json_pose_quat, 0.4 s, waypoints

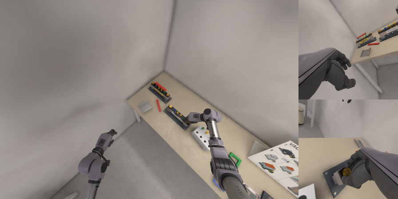R 462 -351 106, 1 -1 -100, 28 96 -1, 26, tips 15 27 124, 22 66 125, 5 70 125, -11 40 66, -27 38 59. L 325 255 208, 33 -9 -94, -91 24 -34, 38, tips 15 -20 125, 23 -73 125, 5 -73 125, -11 -40 66, -27 -37 59. Base. Head 0 62. Camera 225 0 968, 47 0 -88, 0 -100 0
{"right": {"position": [0.462, -0.351, 0.106], "rotation": [0.006, 0.142, 0.990, -0.004], "gripper": 0.026, "thumb": [0.015, 0.027, 0.124], "index": [0.022, 0.066, 0.125], "middle": [0.005, 0.070, 0.125], "ring": [-0.011, 0.040, 0.066], "little": [-0.027, 0.038, 0.059]}, "left": {"position": [0.325, 0.255, 0.208], "rotation": [0.107, -0.599, 0.782, -0.138], "gripper": 0.038, "thumb": [0.015, -0.020, 0.125], "index": [0.023, -0.073, 0.125], "middle": [0.005, -0.073, 0.125], "ring": [-0.011, -0.040, 0.066], "little": [-0.027, -0.037, 0.059]}, "base": [0.000, 0.000, 0.000], "head": [-0.001, 1.081]}

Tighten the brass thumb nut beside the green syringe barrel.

{"right": {"position": [0.461, -0.349, 0.106], "rotation": [0.000, 0.277, 0.961, -0.003], "gripper": 0.022, "thumb": [0.015, 0.031, 0.123], "ring": [-0.012, 0.040, 0.066]}, "left": {"position": [0.324, 0.255, 0.208], "rotation": [0.106, -0.599, 0.782, -0.138], "thumb": [0.015, -0.021, 0.125], "index": [0.022, -0.073, 0.125]}}
